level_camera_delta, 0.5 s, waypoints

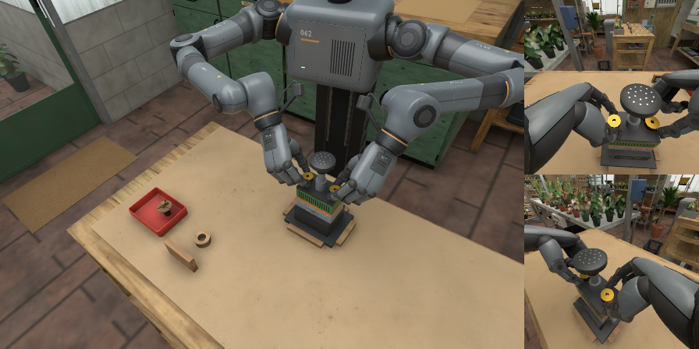R 50 561 528, 55 84 -4, -22 10 -97, 12, tips 17 27 123, 25 67 125, 6 44 75, -13 40 67. L 119 561 480, -48 84 25, 31 -10 94, 11, tips 17 -27 124, 25 -66 125, 6 -44 75, -13 -41 67. Base. Camera 1575, -6 72 69, 100 8 0

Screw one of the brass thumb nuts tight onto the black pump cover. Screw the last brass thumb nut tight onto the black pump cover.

R501501501500515500488t501512497i499488496m500500499r500500499 L500501498500515500489t503471489i497529488m500500497r500500497 B500500500
